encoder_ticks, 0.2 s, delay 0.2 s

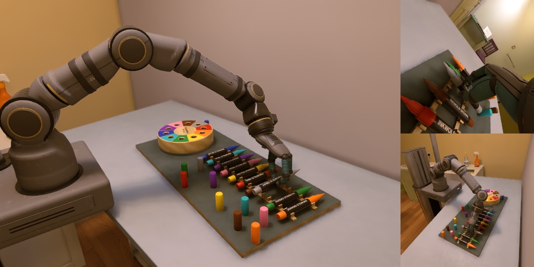R joints 17 55 1 70 127 -61 -78, 534 -267 54, -12 -10 -99, -2 -99 11, 11, tips 13 29 105, 17 52 105, 3 53 105. Torso joints 552. Base. Camera 63 -745 474, 44 80 -40, 86 -51 -7
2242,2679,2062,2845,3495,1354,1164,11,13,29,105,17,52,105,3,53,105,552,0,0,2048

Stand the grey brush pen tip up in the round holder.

2151,2442,2056,3140,3423,1488,1457,0,13,39,101,18,47,103,3,48,104,552,0,0,2048
